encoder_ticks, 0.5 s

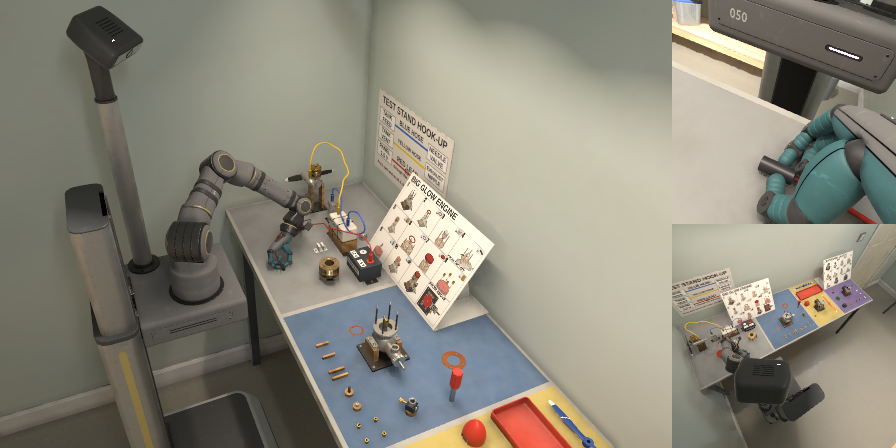R joints -62 67 -46 90 -149 -89 14, 342 101 -2, 0 -50 -86, -100 0 1, 3, tips 15 27 90, 15 48 92, 5 37 62. Torso joints 575. Base. Camera -76 -1192 1108, 35 75 -57, 91 -41 2
1341,2806,1525,3077,350,1036,2202,3,15,27,90,15,48,92,5,37,62,575,0,0,2048

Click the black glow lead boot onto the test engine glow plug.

1341,2808,1526,3078,352,1039,2201,0,15,33,87,17,42,89,5,37,57,575,0,0,2048
